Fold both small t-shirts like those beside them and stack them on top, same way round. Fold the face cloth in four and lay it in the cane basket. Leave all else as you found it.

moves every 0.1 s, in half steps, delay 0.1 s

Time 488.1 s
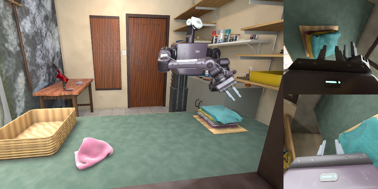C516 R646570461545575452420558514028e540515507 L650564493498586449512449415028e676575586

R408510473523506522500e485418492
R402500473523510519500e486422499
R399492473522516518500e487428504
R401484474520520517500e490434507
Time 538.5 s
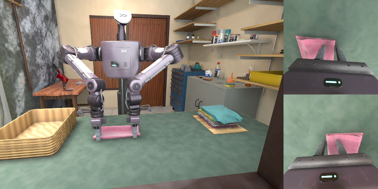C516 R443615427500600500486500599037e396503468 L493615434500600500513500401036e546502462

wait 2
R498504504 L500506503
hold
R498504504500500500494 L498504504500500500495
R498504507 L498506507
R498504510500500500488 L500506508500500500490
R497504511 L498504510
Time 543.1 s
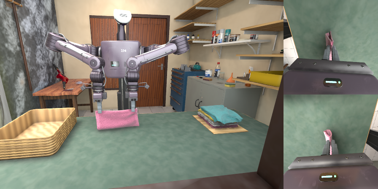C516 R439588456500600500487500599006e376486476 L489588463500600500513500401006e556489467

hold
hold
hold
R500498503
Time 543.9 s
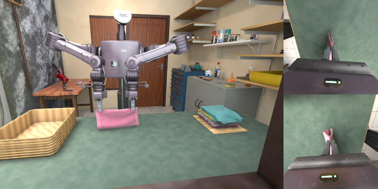C516 R439587457499600500487500599006e376486476 L489588464500600500513500401006e556489467

hold
hold
R500498503
hold
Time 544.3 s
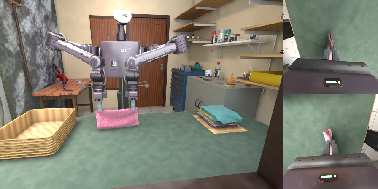C516 R439587457499600500487500599006e376486476 L489588464500600500513501401006e556489467

hold
hold
hold
hold
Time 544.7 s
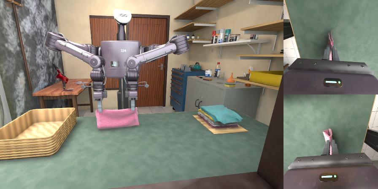C516 R439587457499600500487500599006e376486476 L489588464500600500513500401006e556489467

hold
hold
hold
R500500497501500499500 L500500497501500499500
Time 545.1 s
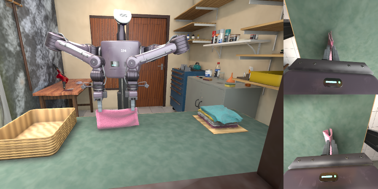C516 R439587457499600500487500599006e376486476 L489588464500600500513500401006e556489467

R500502492503500500500 L502502493
R501504486506500500500 L502504487503498500500
R502506482506500500500 L502506482507498502500
R502510479506498500500 L504508478508500500500
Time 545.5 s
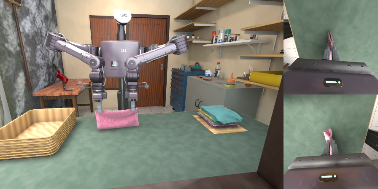C516 R440588454500600504487496599005e378487475 L489589460500600504514504401006e556490467

R504512478508498500500 L504510475508500500500
R503512476508500500500 L504512475507500502500
R503514476508500500500 L503512476507500502500e489502494
R504516478507500502500 L504514478508500500500
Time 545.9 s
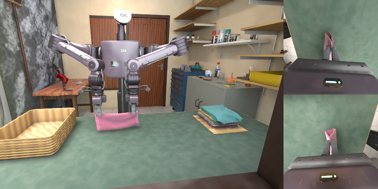C516 R441592448499599511486489598005e383489472 L490592455499599510514510401006e555491466

R504518478507500502500 L502516479508500500500
R501520480508500500500 L501520480507500502500
R501518480508500500500 L502520479507500502500
R502520482507500502500 L504520480508500500500
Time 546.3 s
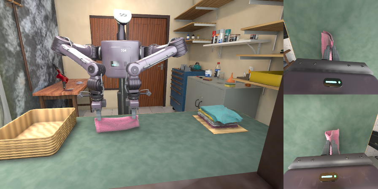C516 R441596443498599517486483598005e389492470 L491596449498599516513517402006e552493465

R502522482507500502500 L502520482508500500500
R502522482507500502500 L502522482507500502500
R502520482508500500500 L502522482507500502500
R502520482508500500500 L502522482508500500500
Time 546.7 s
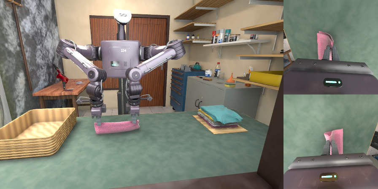C516 R442601438497597523486477596005e397497468 L492601445497597523513523404006e549497463

R501522483507500502500 L501522483508500500500
R501524483507500502500 L501522483507500502500
R501524483507500502500 L501520483506498500500
R501522483507500502500 L502522485506500500500
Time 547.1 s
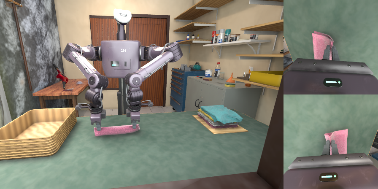C516 R443607434496596529487470595005e407503467 L492606440496596529514529405006e544500461

R501522486506500500500 L504522483506500500500
R499522487506500500500 L502520485506500500500
R499518487 L501516486504500502500
R500510492501500501500 L500512492503500500500
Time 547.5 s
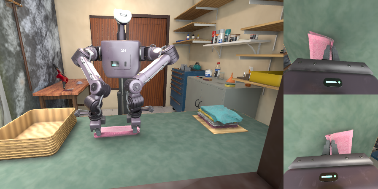C516 R443612429496594534487466593005e419510469 L493612436495594533513533407006e539504459

R500506497 L500508497
R500502503500500500500 L499504499
R497500506 L499500501500500500500
hold
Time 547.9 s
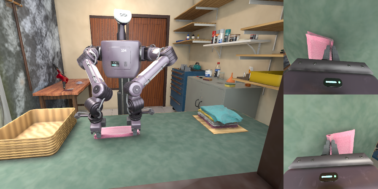C516 R444613428495594534487466593005e423512470 L493613435496594534513534407006e537505459

hold
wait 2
R497498508
R495498510
R494498508
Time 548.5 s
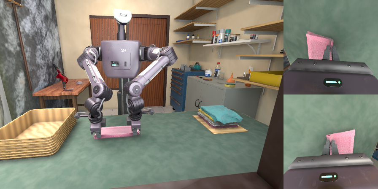C516 R444613429495594534487466593005e422512469 L493613435496594534513534407006e538505459

hold
hold
R496496504 L500498500
R497494503501500499510 L500496497501500501508
R497494500 L499496496
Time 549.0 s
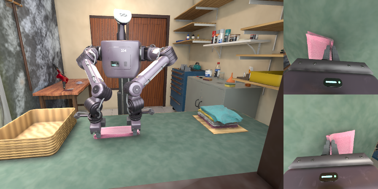C516 R443612428495594534487466593005e422512470 L493612435495594534513534407006e537505459

R499496499500500500517 L497496497500500500516
R499496499 L499496499
R499494501500500500508 L500496497500500500514
R499494501 L500496494
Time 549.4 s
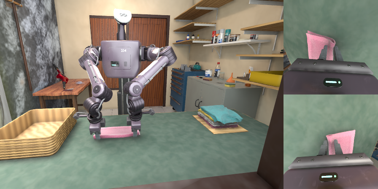C516 R443612427496594535487465593029e425513470 L493612434495594534513534407029e537505459

R497494503 L499494496
R497488500497500500500 L499488496499500499500
R497480497494498500500e486476494 L500478494496500498500
R497468497492496497500e469466487 L500466494492500500500e510474502
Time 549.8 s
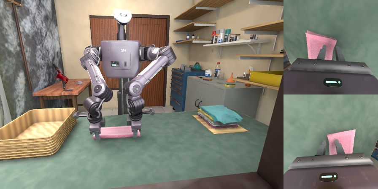C516 R444610425495594533487466593030e424511470 L493610432495594534513534407030e536503459

R496458498490492495500e460458485 L502458496489500499500
R494458503489484494500 L506454500486500497500
R495460510486476491500 L510456508485500498500
R495466515488474490500 L513462515485500498500
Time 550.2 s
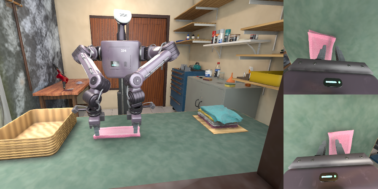C516 R443602424496597525477474594030e411499467 L494601431497597525513525404030e544496461

R496472517490472492503 L516468518487500498500
R496480517490472492500 L519474518490500498500
R496482517492470494500 L522478518490500498500
R494486517495470494500 L520480519490500498500
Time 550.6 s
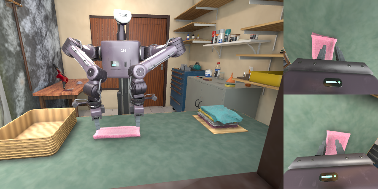C516 R443597427498599517456484588030e401492468 L498595434498599515514515402030e553492465

R495490515495470494500 L522478521490500498500
R497494514495470494500 L524478521490500498500
R495498515495470494500 L524478521490500498500
R497500514493470495500 L526478522490500498500
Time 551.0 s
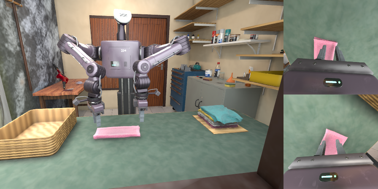C516 R442595430499599512435490576033e396488469 L504591438499600507514507401030e561489471

R495498513494472497500 L529478523492500500500
R495498513496470496500 L531480523492500500500e533488530
R497500514496470496503 L534480526492500497500
R495500513494470497500 L534478526492500497500
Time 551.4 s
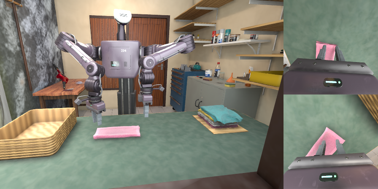C516 R442595432500600508419495559033e393486470 L511586443499600500514500401030e570487478

R495500513494470497500 L537480526492500500500
R495500513496470498500e490502501 L540482526492500500500
R497500514496470498500e490504501 L543482529493500498500
R495502513496470498500 L541484530493500498500
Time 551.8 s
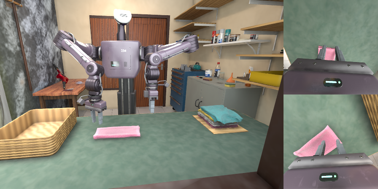C516 R441595435500600504408498539036e391484471 L519582448500600494514494401030e580487489

R495502513496470498500 L542484532493500498500
R497500511496470498500 L547484531493500498500
R497502511499470499500e494506500 L547486531493500498500
R498504513499468499500e492512500 L548488532493500498500
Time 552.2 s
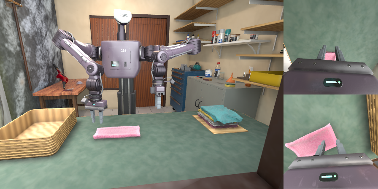C516 R440596437500600501401500513036e389484472 L531579455501599487514487402030e589493504

R497504511499470499500e494508500 L548488532496500498500
R497502508500478500500 L537492526496500498500
R497502506499486501500 L523496517
R497502506497488500500 L515496513
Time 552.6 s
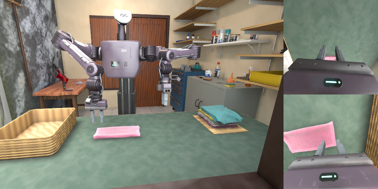C516 R440597439500600501400500497036e388484472 L539577460502599484513484402030e593500518

R497502506499490499500 L516496512499500499500
R497500506500490500500 L519496512e503512527
R498500504500490500500 L519496515
R500500503500494500500e506502500 L512496510e502488517
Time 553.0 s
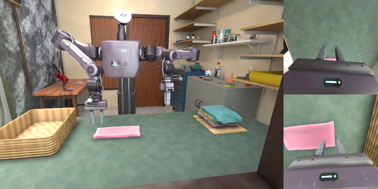C516 R440597439500600500401500488036e388483472 L543576462502599483513483402030e594504525

R498500504
L499498501
hold
hold
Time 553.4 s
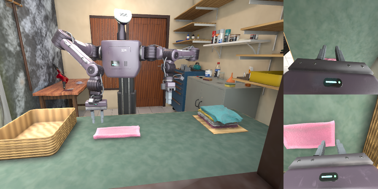C516 R440597439500600500401500487036e388483472 L544576463502599484513484402030e594502525

hold
hold
R500500500
R500500497
hold
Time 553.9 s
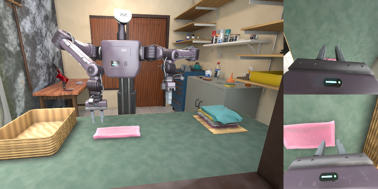C516 R440597439500600500401500487036e389484472 L544576463502599484513483402030e594502525

hold
hold
R500504503
R500514503e499522496
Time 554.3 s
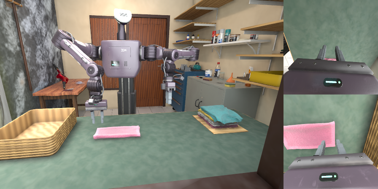C516 R440598439500600500401500487036e389484471 L544576463502599484513483402030e594502525

R500524503e495536494
R500532503
R503538503500498500500
R503540503
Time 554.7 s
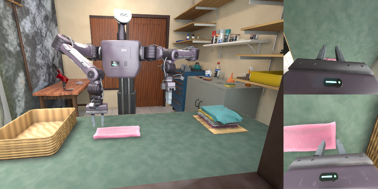C516 R441605439500600501401500486036e389491470 L544576463502599484513483402030e594502525

R503538503
R501534504
R500526503
R500518503499500499500
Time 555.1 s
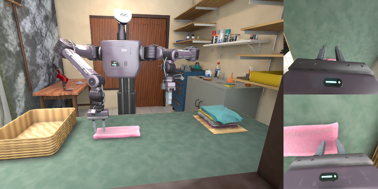C516 R442613439500600501401500486036e391496469 L544576463502599484513483402030e594502525

hold
hold
R499498501500500500497
hold
hold
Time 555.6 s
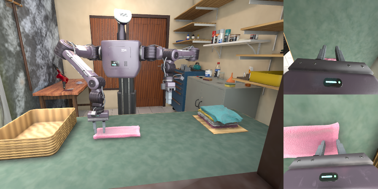C516 R442614439500600500401500486036e391497469 L544576463502599484513483402030e594502525

R500500503500500500509
hold
hold
R497498503
